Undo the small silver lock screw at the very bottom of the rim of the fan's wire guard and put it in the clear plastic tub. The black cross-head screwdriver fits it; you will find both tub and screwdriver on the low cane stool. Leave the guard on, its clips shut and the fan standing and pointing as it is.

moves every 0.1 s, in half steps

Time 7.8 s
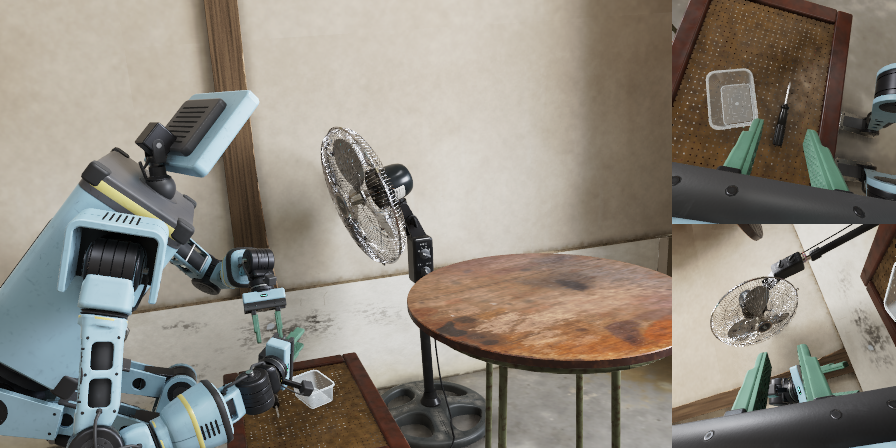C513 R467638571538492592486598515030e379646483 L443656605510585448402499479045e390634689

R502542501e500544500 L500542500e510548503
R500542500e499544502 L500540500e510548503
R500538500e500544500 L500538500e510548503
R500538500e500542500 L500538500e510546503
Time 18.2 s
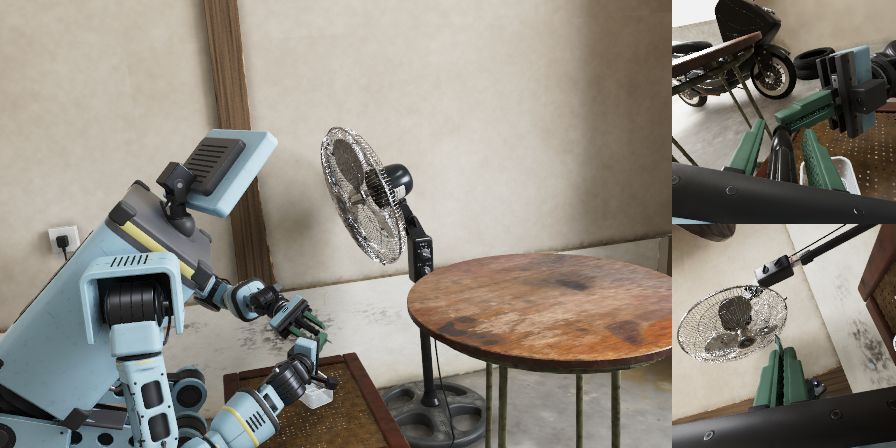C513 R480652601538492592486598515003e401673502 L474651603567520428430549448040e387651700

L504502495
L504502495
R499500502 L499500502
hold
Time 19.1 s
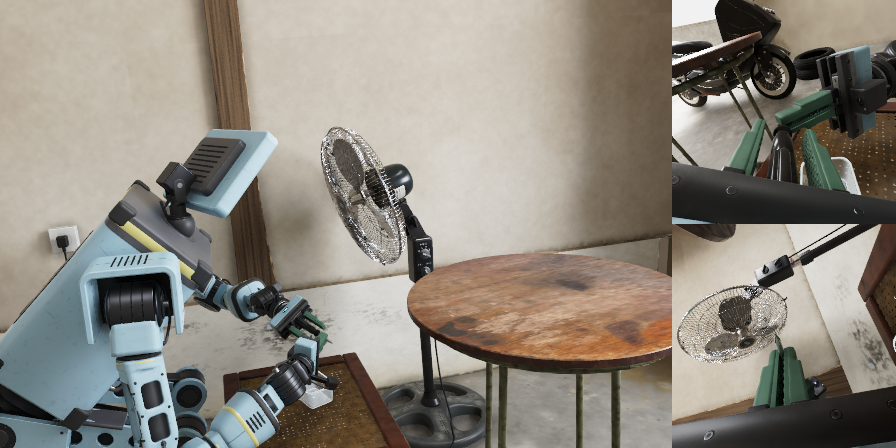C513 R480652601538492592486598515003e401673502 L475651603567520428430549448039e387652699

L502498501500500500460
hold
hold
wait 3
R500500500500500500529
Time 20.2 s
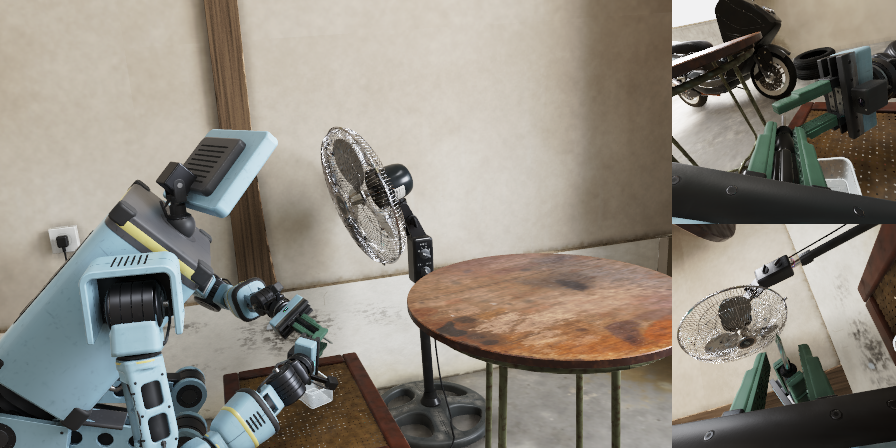C513 R480652601538492592486598515032e401673502 L475651603567520428430549448018e387651700

hold
L506498512
L514496531
L526494558500496497500
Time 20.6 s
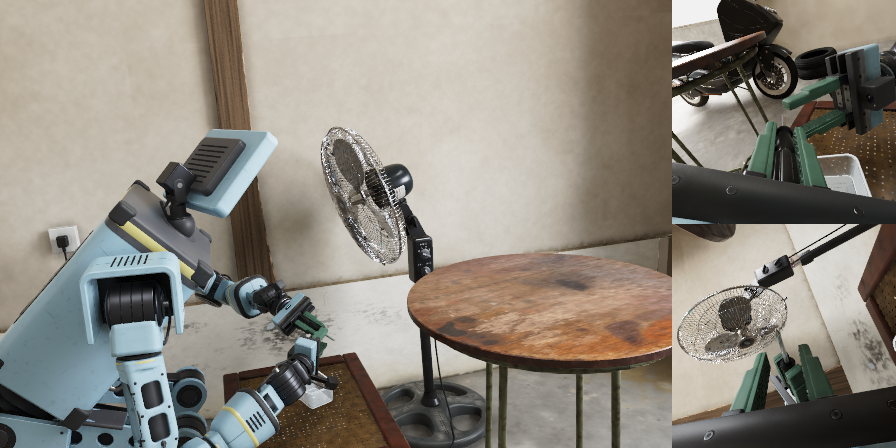C513 R480652601538492592486598515032e401673502 L477651608567520429430549448018e387649702

L537494584499488494500
L543496598500480490500
L544498597500472487500
L543500591499466484500e447552467
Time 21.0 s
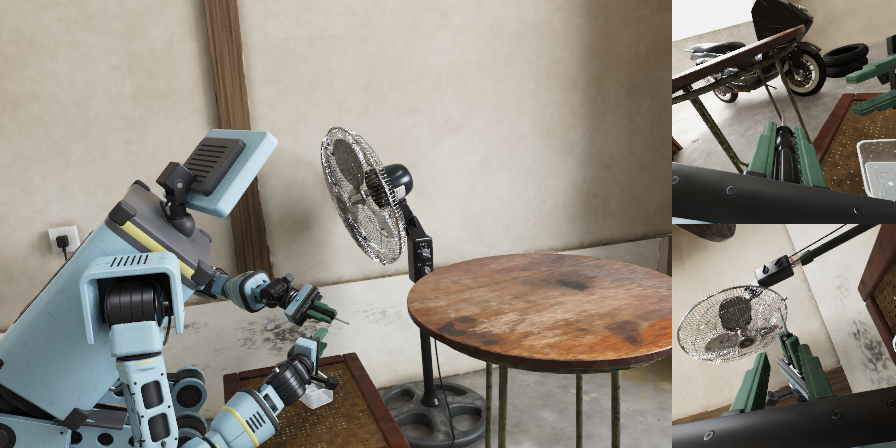C513 R480652601538492592486598515032e401673502 L486650628579514441443554437018e382645707

L541500592499464484500e445570443
L538500595499464484500e451570432
L537498596499464484500e462562431
L536498598498464483500e475556431
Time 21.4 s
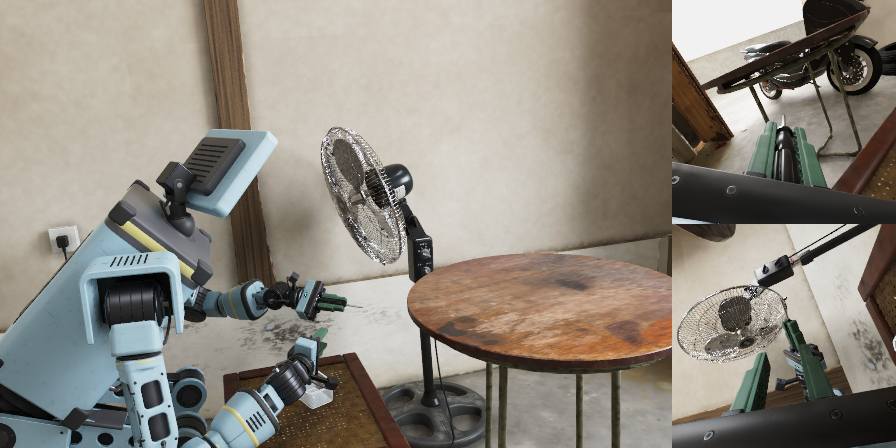C513 R480652601538492592486598515032e401673502 L494650649593504463468559426018e372658696

L535498600498464483500e485552428
L530498602499464484500e495546428
L528496602499464484500e503540427
L526496601499464484500
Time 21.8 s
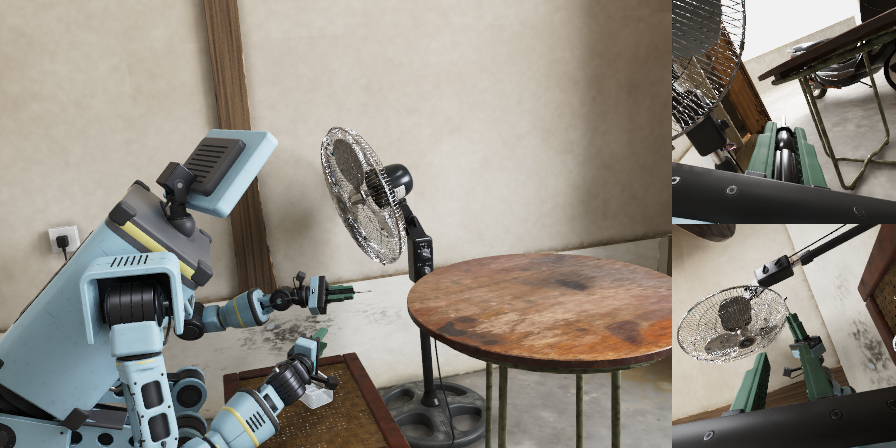C513 R480652601538492592486598515032e401673502 L500650670599493488494560420018e371667682

L525496599498464486500
L520496599499464484500
L517496599498464483500
L515496599498462483500
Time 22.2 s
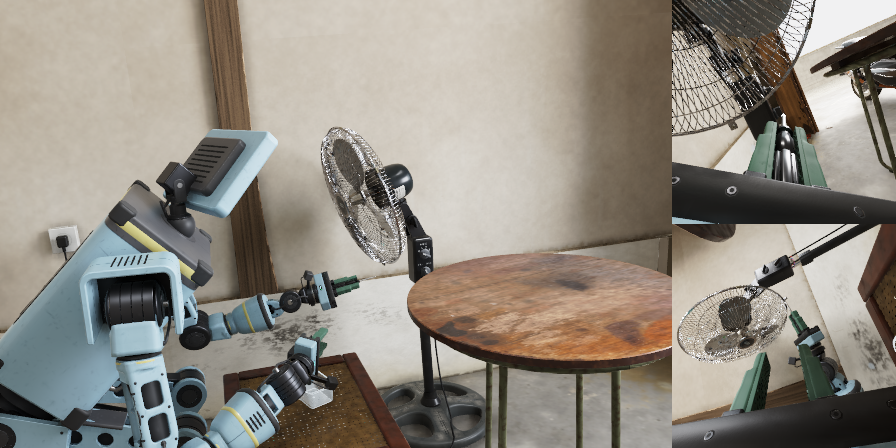C513 R480652601538492592486598515032e401673502 L505649692597482513522559422018e376670673

L514496597498464486500
L511498584498468486500
L506498565499474489500
L504500538499484494500e523498487
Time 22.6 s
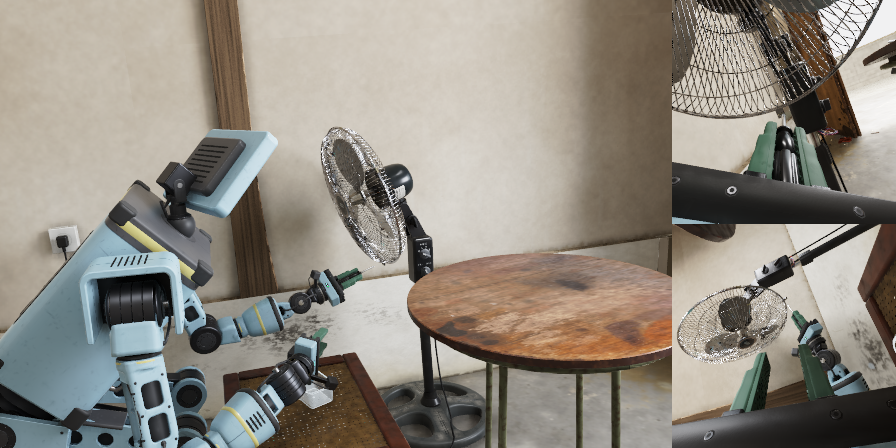C513 R480652601538492592486598515032e401673502 L506649708590474533543556429018e385671666

L502498517500492497500e510498497
hold
hold
L501500498
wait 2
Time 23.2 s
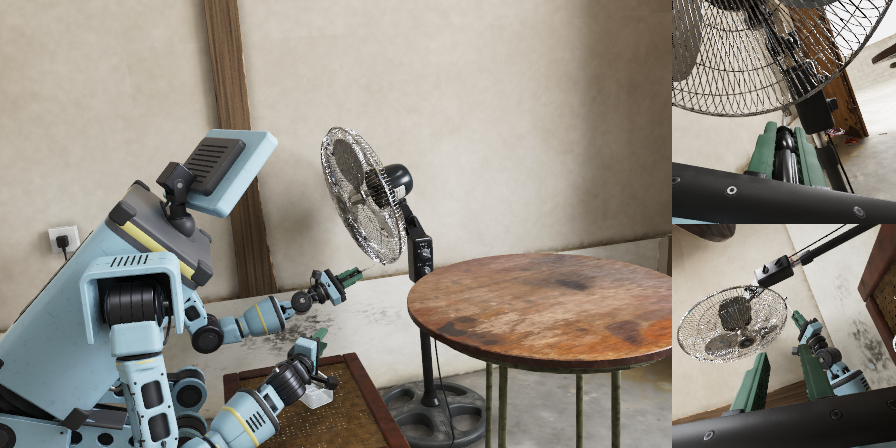C513 R480652601538492592486598515032e401673502 L507649709590473535544555430018e386671665

L500500500e495498514
Le491496521
Le491496521
Le493494522
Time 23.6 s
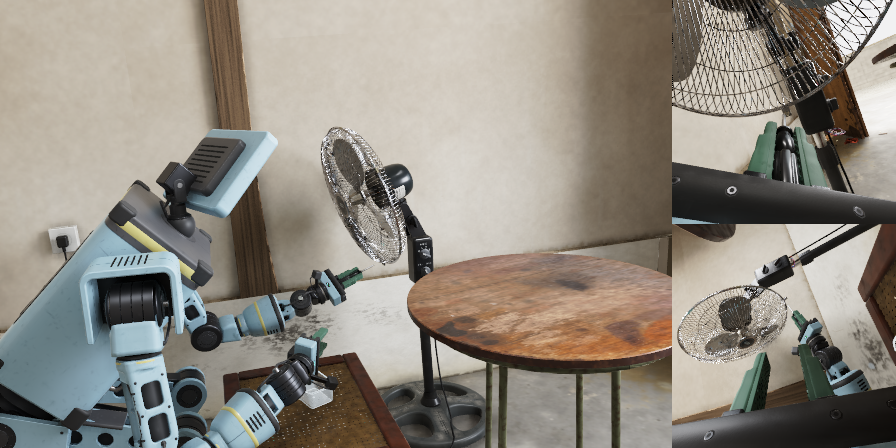C513 R480652601538492592486598515032e401673502 L507649709590473535544555430018e385670669

Le492492527
Le490490533
Le488488541
Le488482549
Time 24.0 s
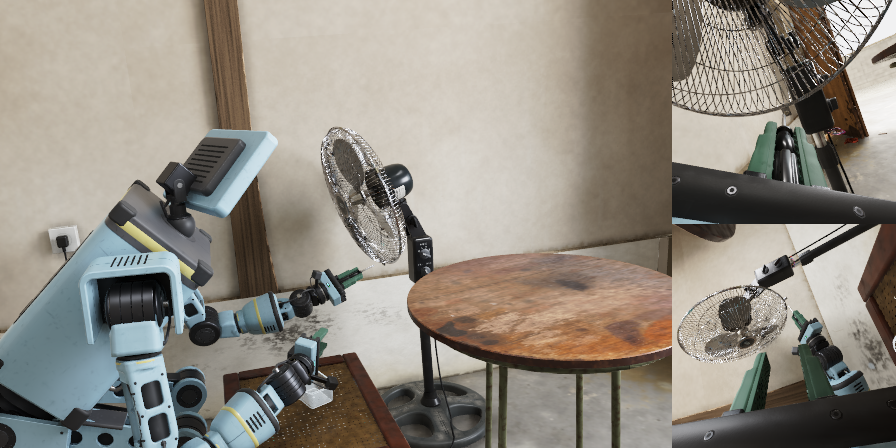C513 R480652601538492592486598515032e401673502 L507649709590473535544555430018e383668676

L500500500e490476555
Le492472557
L499502502499500502500e495480539
hold
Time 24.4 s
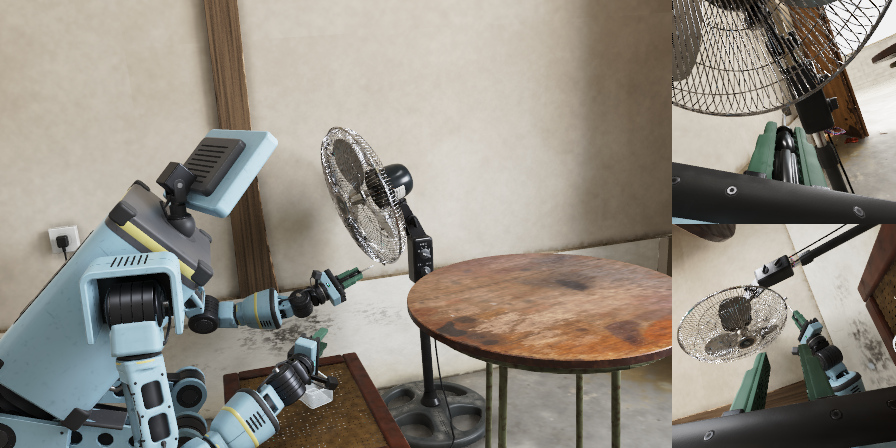C513 R480652601538492592486598515032e401673502 L507649709590473535544555429018e381663686

hold
hold
L503500500
L506500502
L509500502
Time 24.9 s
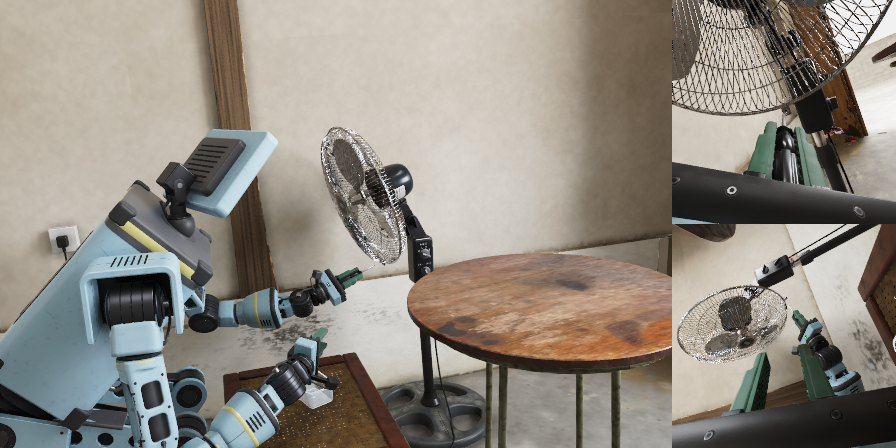C513 R480652601538492592486598515032e401673502 L507649709590473535544555429018e382663686

L510500503
L510500503
L509500502
L509500502
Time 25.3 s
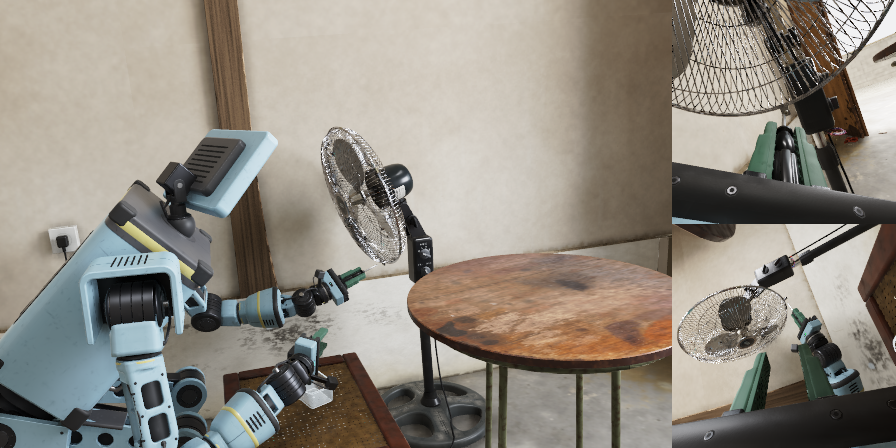C513 R480652601538492592486598515032e401673502 L509649710590473535544555429018e384662687

L509500502
L510500503
L510500503
L508500503
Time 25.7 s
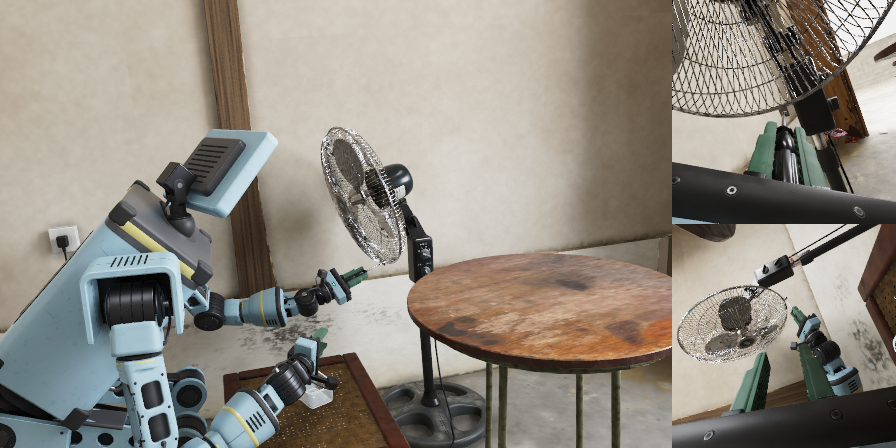C513 R480652601538492592486598515032e401673502 L511649710590473535544555429018e386662687

L506500502
L505500504
L505500504
L505500504
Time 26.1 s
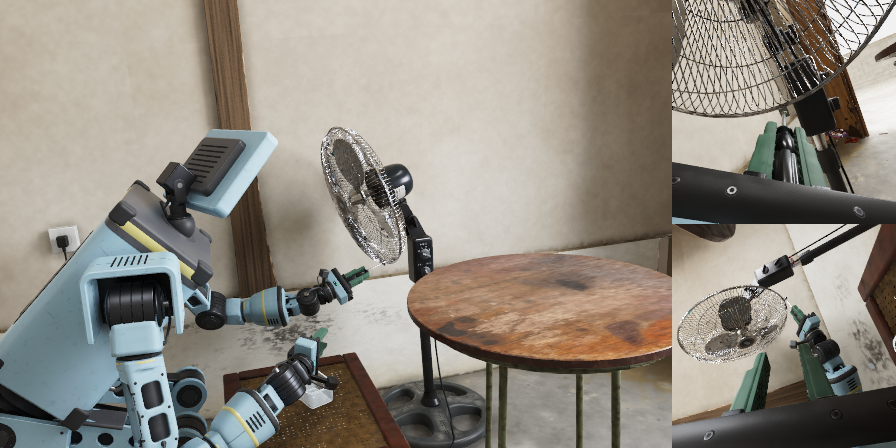C513 R480652601538492592486598515032e401673502 L513649711590473535544555429018e387661687

L506500502
hold
L500500500
hold
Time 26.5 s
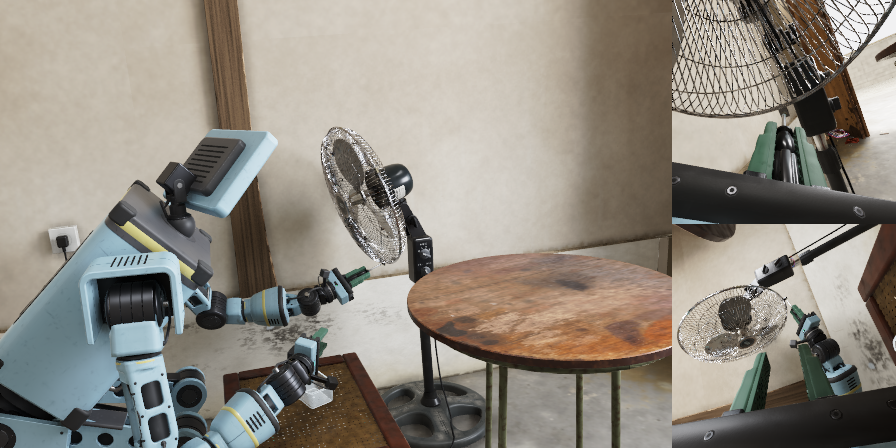C513 R480652601538492592486598515032e401673502 L513649711590473535544555429018e387661687

hold
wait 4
L501500498
L507498500
L512496504
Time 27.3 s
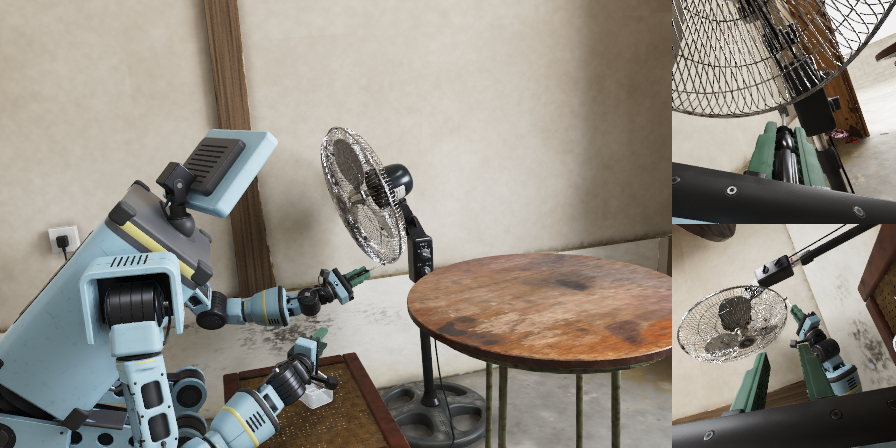C513 R480652601538492592486598515032e401673502 L513649711590473535544555429018e388661687

L514496505
L515494507
L517494508
hold
hold
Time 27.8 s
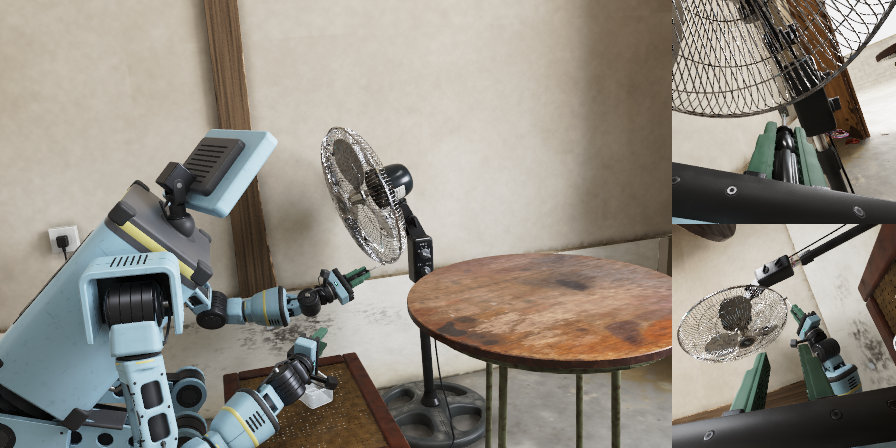C513 R480652601538492592486598515032e401673502 L513649711589473535545555429018e388661687

L515494507511498506500
L515492507523494510500
L517494508527492511500
L517494508527492511500
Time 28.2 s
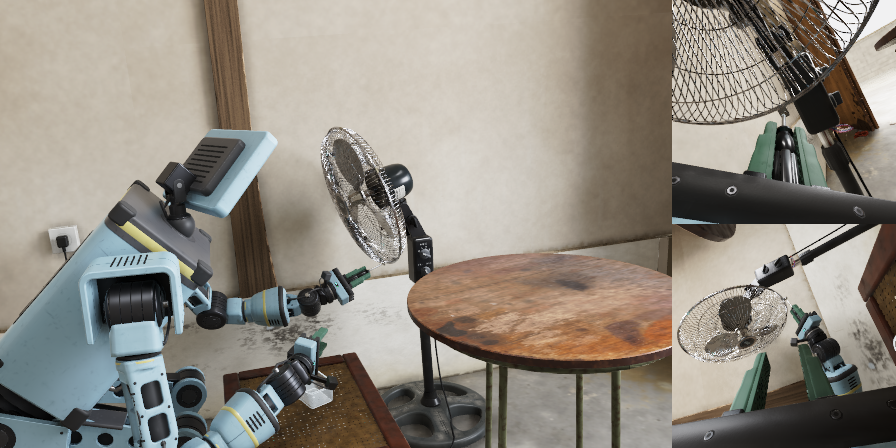C513 R480652601538492592486598515032e401673502 L513649711589472535544565439018e388661687

L515492507518494509500
hold
hold
hold
L517492508
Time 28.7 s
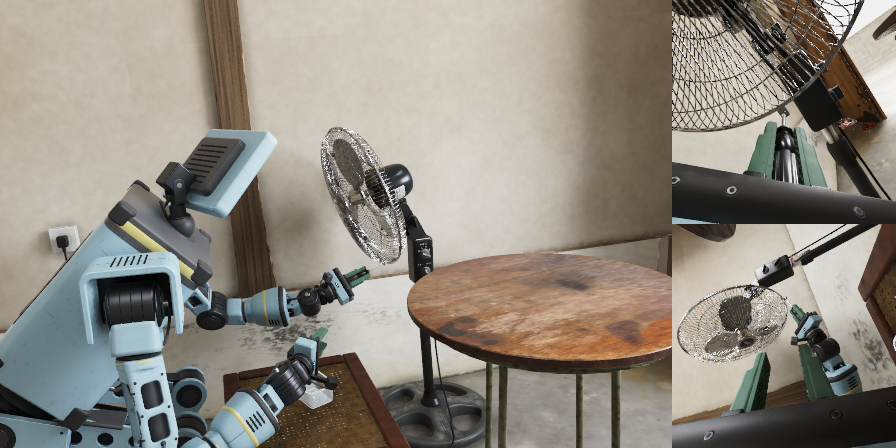C513 R480652601538492592486598515032e401673502 L513649711590473535543571444018e388661686

hold
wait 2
L517490508482506494500
L517492508458514483500
L515490509431524472500
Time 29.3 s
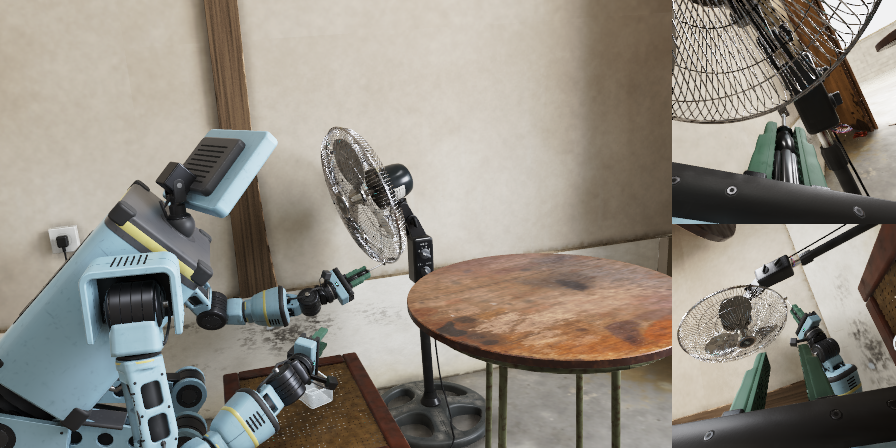C513 R480652601538492592486598515032e401673502 L513649711589473536545558432017e388661687

L515490509407532464500
L515488509396534461500
L515490509402530463500
L512490507467510487500
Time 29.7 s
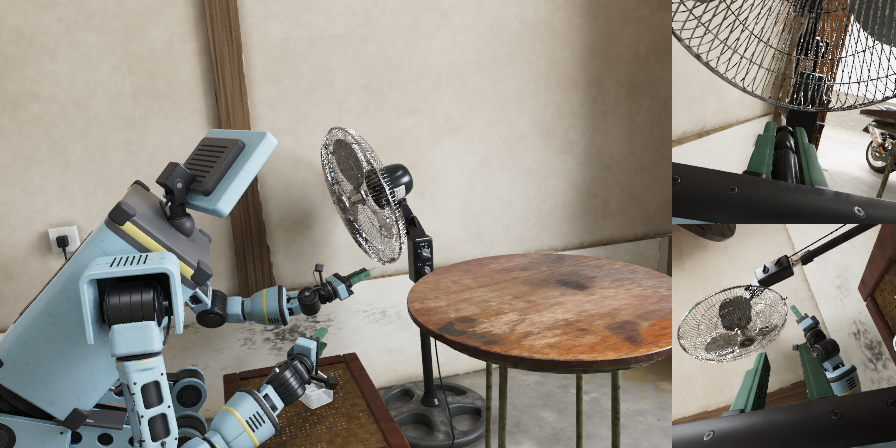C513 R480652601538492592486598515032e401673502 L513649711590474535534491406018e388660688

L512490504541488516500
L512492504557482521500
L512492504528490509500
hold
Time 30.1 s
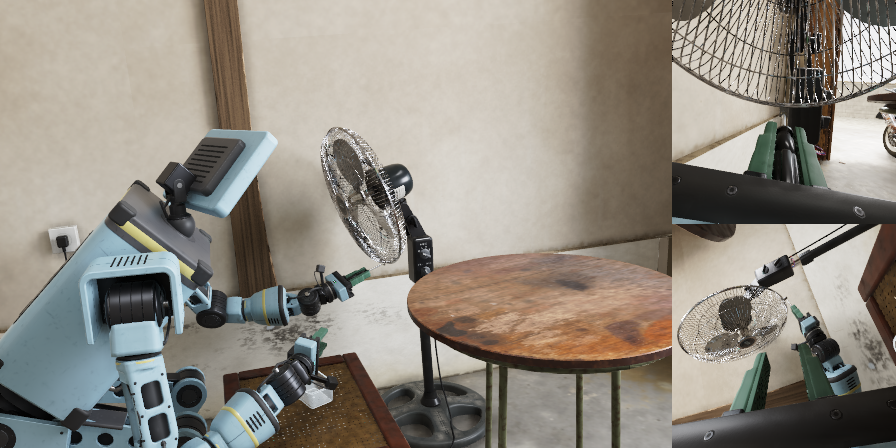C513 R480652601538492592486598515032e401673502 L513649711590473535540517410018e388660688

hold
L511492506477508490500
L510492507456516482500
L511490506467512487500
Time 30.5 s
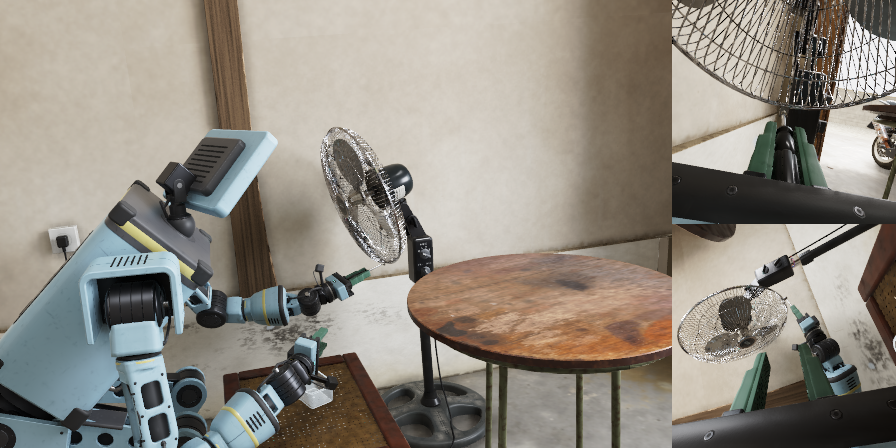C513 R480652601538492592486598515032e401673502 L513649711590473535536500407018e387660688

L511490506486504495500
hold
hold
L508492503
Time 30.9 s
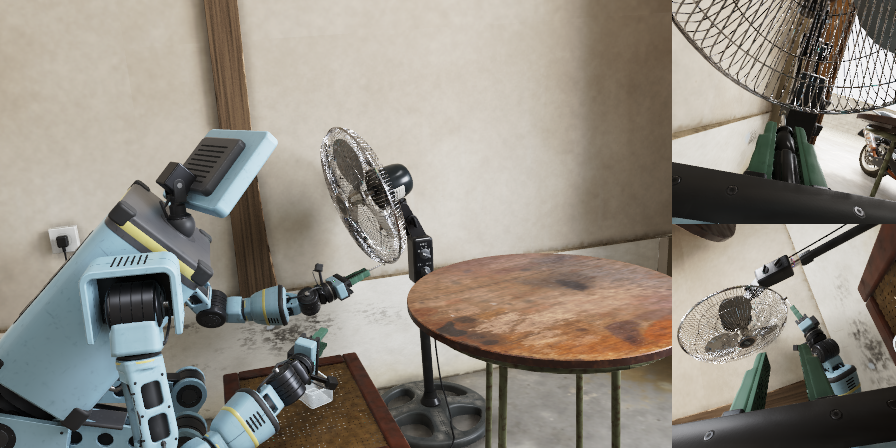C513 R480652601538492592486598515032e401673502 L513649711590474535535494406018e387660688

L503494502494502495500
L503496502459514481500
L502496504420526466500
L502496504399532460500
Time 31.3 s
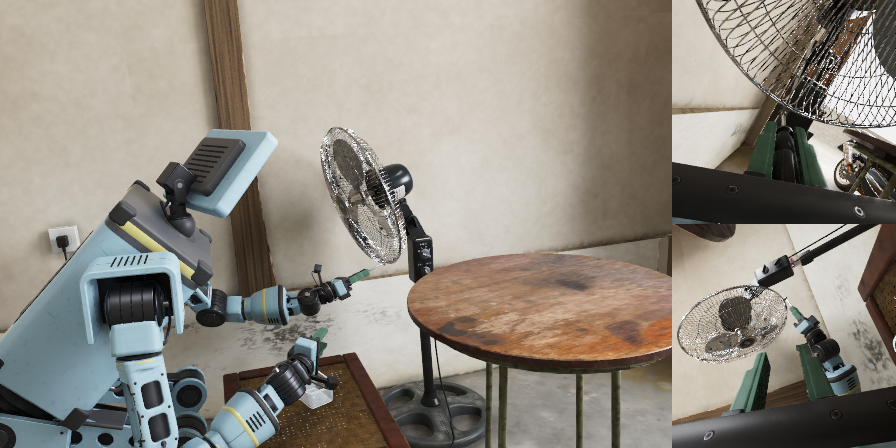C513 R480652601538492592486598515032e401673502 L513649711590473535524462410018e387660689

L503498502398532459500
L503498502396532458500
L504498501395532460500
L504498501395534460500
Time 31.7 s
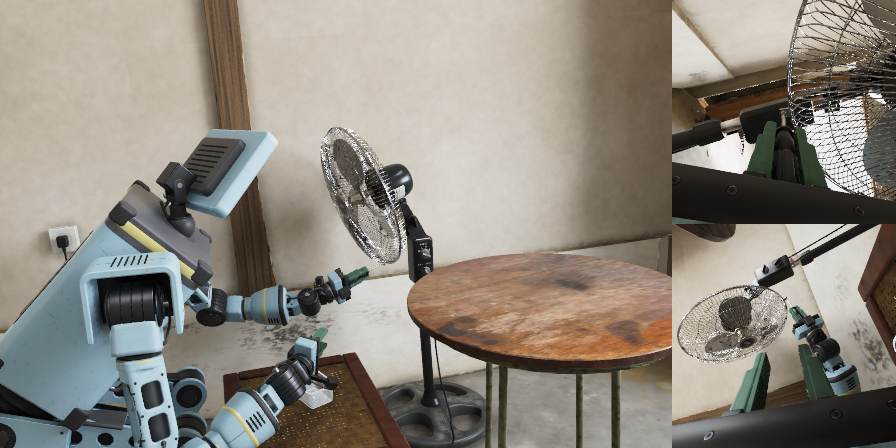C513 R480652601538492592486598515032e401673502 L513650712590474536488408462018e387659689

L504498501396534458500
L504498501396534458500
L503498500396534461500
L504496498396534461500
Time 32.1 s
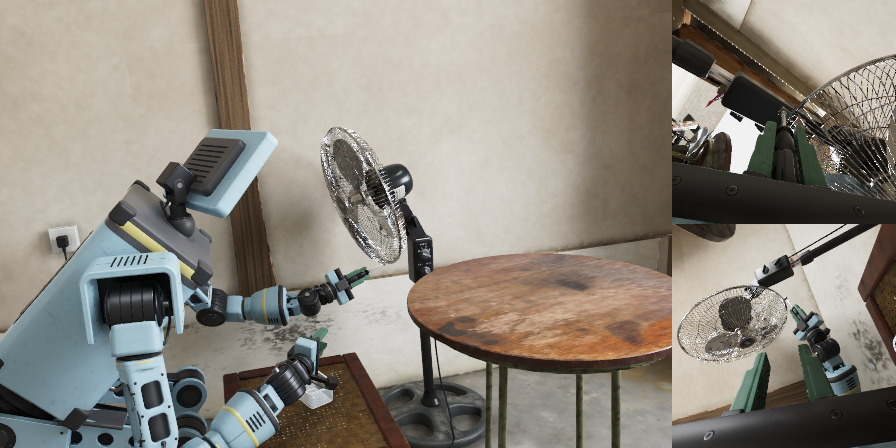C513 R480652601538492592486598515032e401673502 L513650711590474536460417539018e387659689

L504498498396534458500
L504498498396534458500
L504498498396534458500
L504496498395534460500
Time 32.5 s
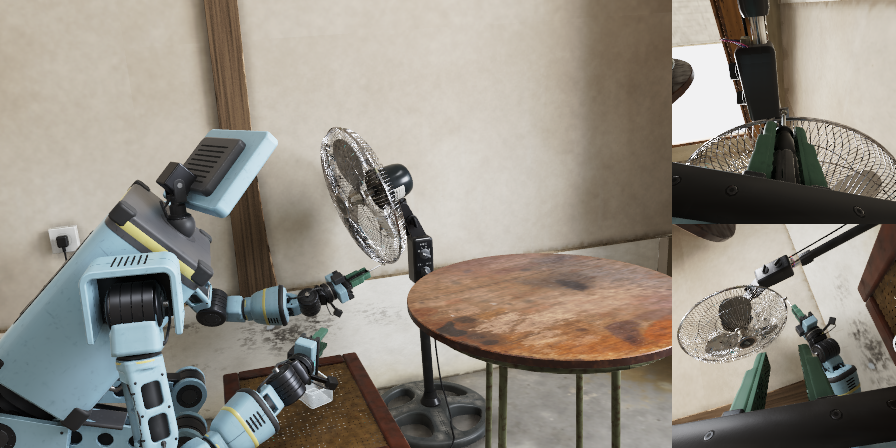C513 R480652601538492592486598515032e401673502 L513650711590474535460483590018e388659689

L504496498402532463500
L503498500438522475500
hold
hold
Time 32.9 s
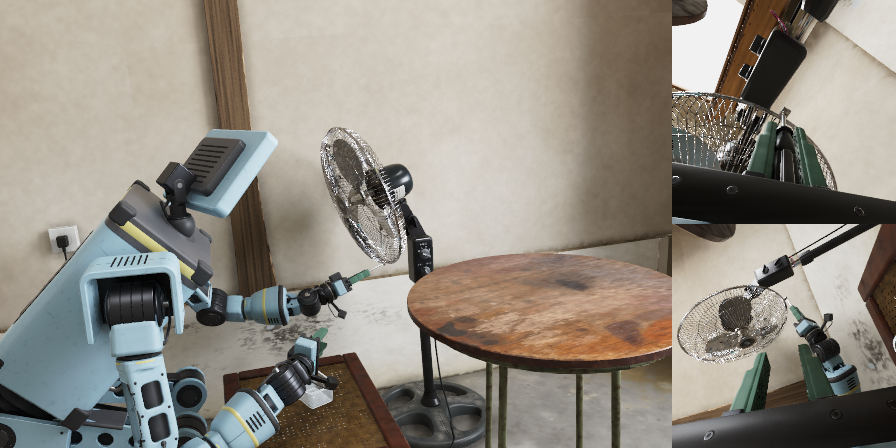C513 R480652601538492592486598515032e401673502 L513650711590474534475532591018e387659689

hold
L500500500
L497500498506498502500
L494500498542486517500
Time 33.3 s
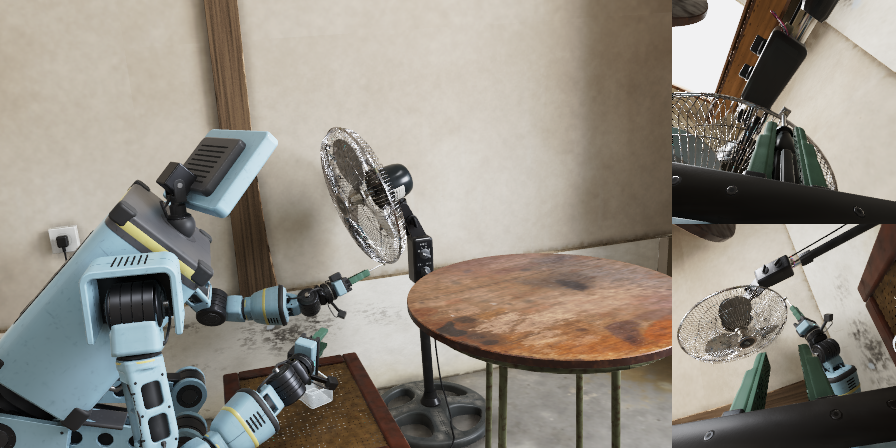C513 R480652601538492592486598515032e401673502 L513650711590474534474530592018e387659690

L497500500580474531500
L499500502599468538500
L500502503604468539500
L499500502602468541500
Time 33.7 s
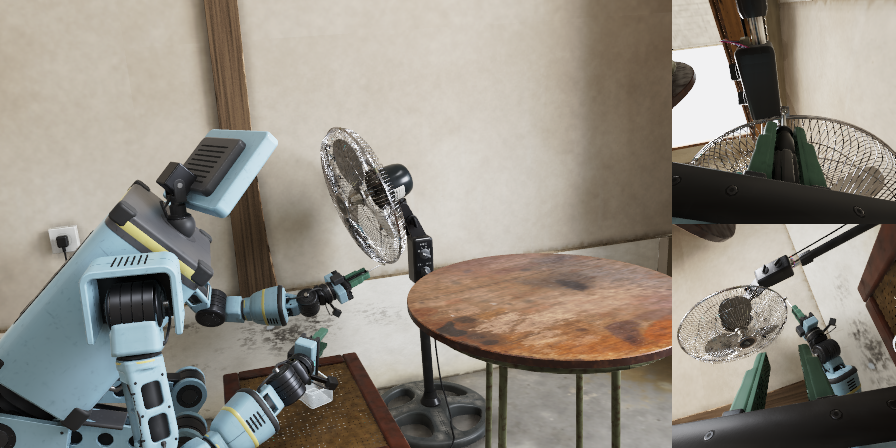C513 R480652601538492592486598515032e401673502 L513650711590474535457460581018e387660689

L498500503604468539500
L499500502602468538500
L499498502604466539500
L500498500604466539500
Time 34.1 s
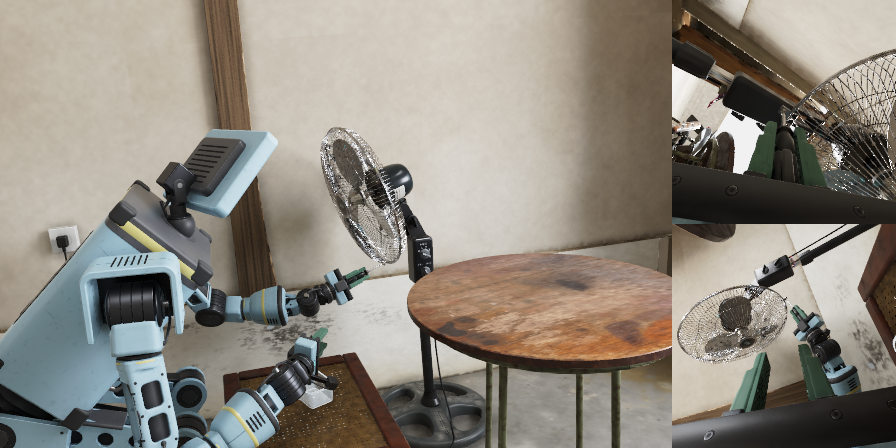C513 R480652601538492592486598515032e401673502 L512650711590473535466408517018e387660689

L499498502602468541500e500498503
L499496502602468541500
L500496500604468539500
L498498499604468539500
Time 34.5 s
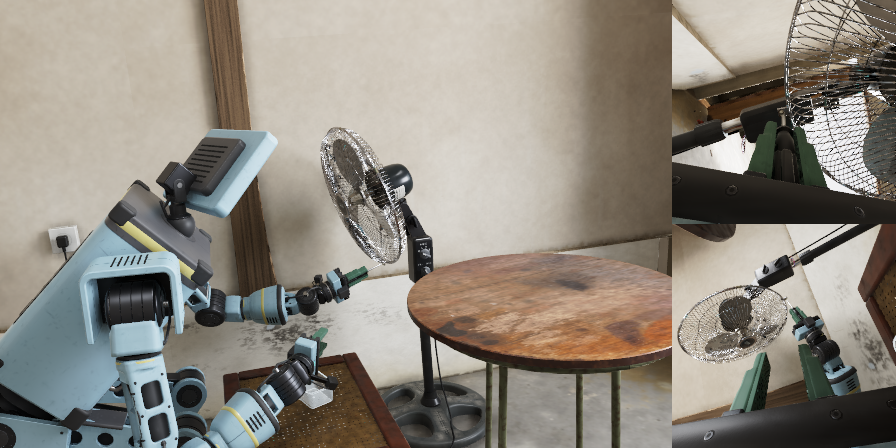C513 R480652601538492592486598515032e401673502 L512649711590474534498419442018e386660689

L500498497604466539500
L500498497604468539500
L501500498604468539500
L500500500604468539500
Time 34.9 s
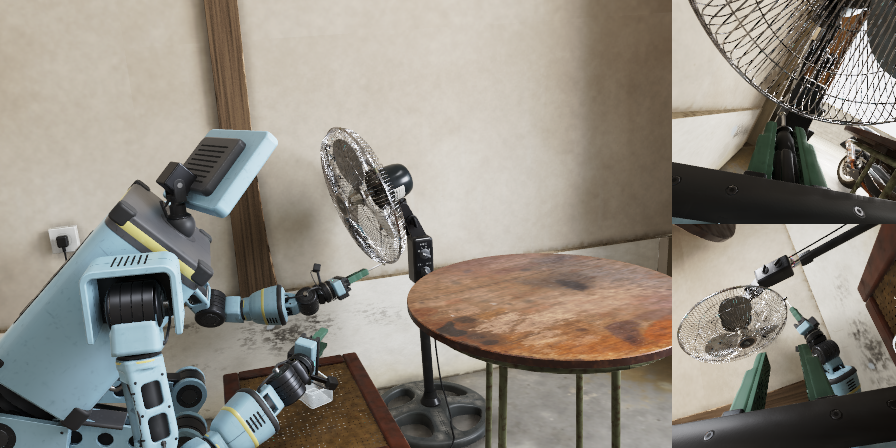C513 R480652601538492592486598515032e401673502 L512649711590473534531486406018e386660689

L501500498604468539500
L501500498604468539500
L501500496604466539500
L500500497604466539500
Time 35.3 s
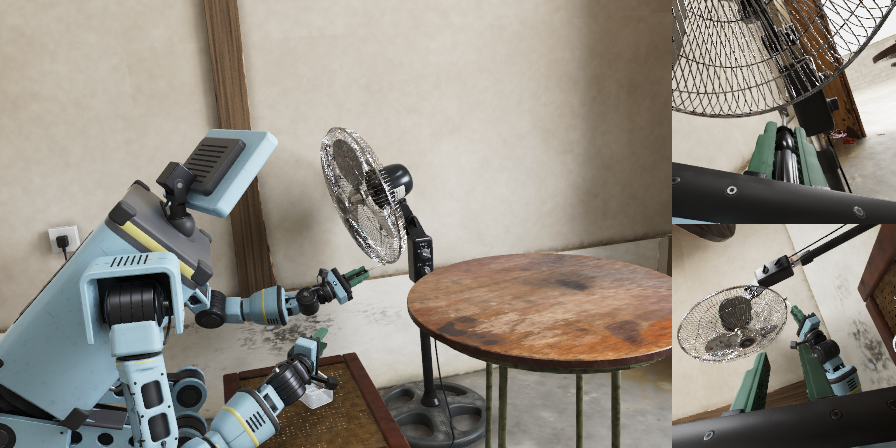C513 R480652601538492592486598515032e401673502 L512649711590473534543563435018e387661688

L501500498595470537500
L502500501560482523500
hold
L500500500504498501500
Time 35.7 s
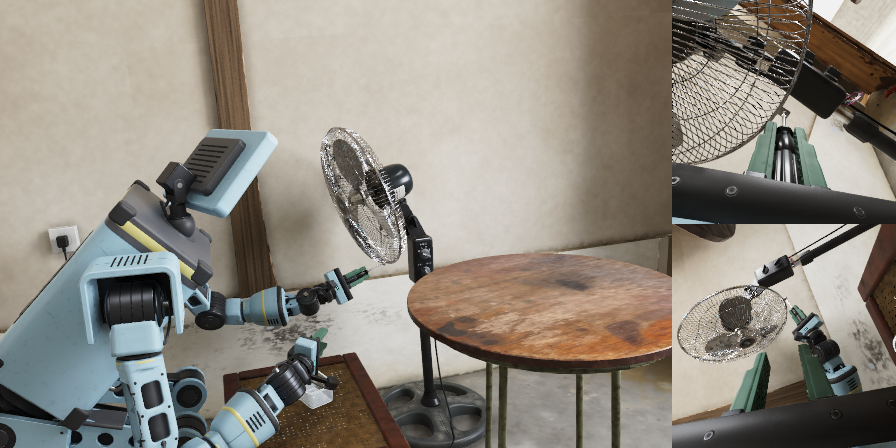C513 R480652601538492592486598515032e401673502 L512649710590474534535591477018e387661687

hold
hold
L499502502
L500502503
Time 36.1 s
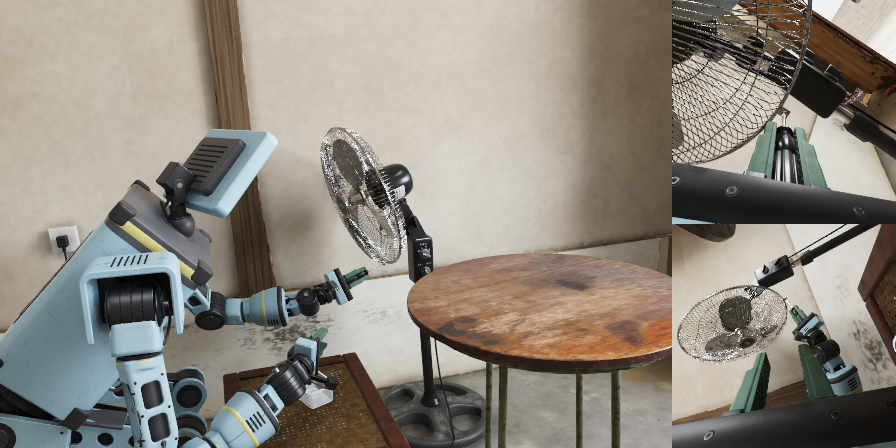C513 R480652601538492592486598515032e401673502 L512649711590473534535591477018e387661687

L505500504499498502500
L510496503491500498500
L508498503458514483500
L505496504420526469500
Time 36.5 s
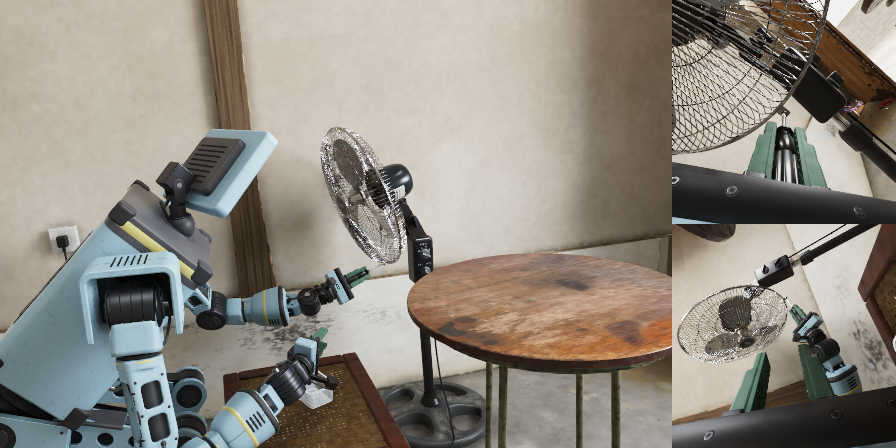C513 R480652601538492592486598515032e401673502 L513649711590473535541581457018e388661686

L505498504401532462500
L505498504395534460500
L505496504395534460500
L505498504395534460500
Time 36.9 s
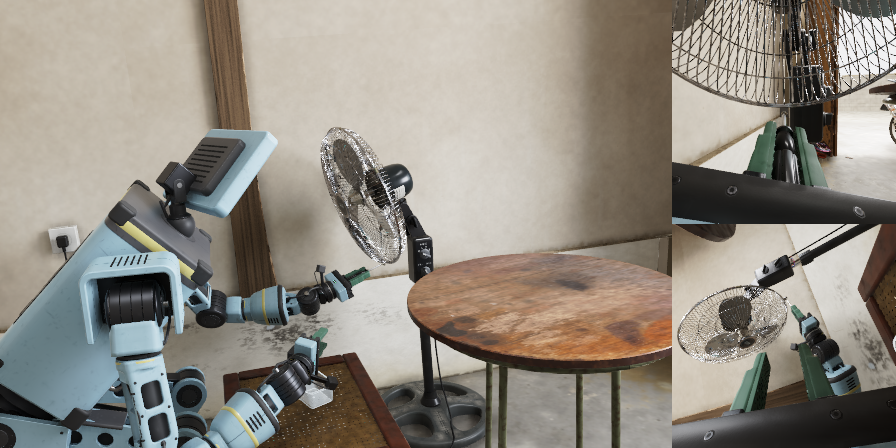C513 R480652601538492592486598515032e401673502 L513649711590474535539514409018e387660688

L505498504395534460500
L506498502395534460500
L506498502395534460500
L506498502396534458500
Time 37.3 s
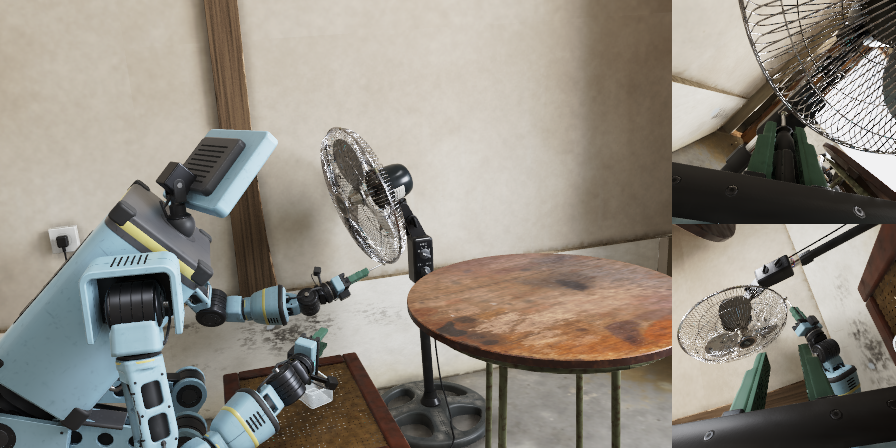C513 R480652601538492592486598515032e401673502 L513650712590473535511437423018e387659689

L506498502396534458500
L506496502395534460500
L506496502395534460500
L506498502396534458500
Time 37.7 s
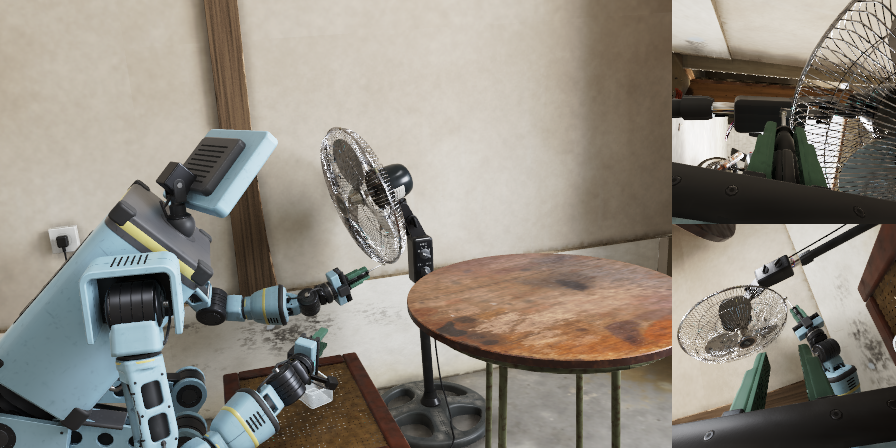C513 R480652601538492592486598515032e401673502 L513650712590473535475404490018e387659690

L506496502396534458500
L506496502395534460500
L506496502395534460500
L506496502396532458500
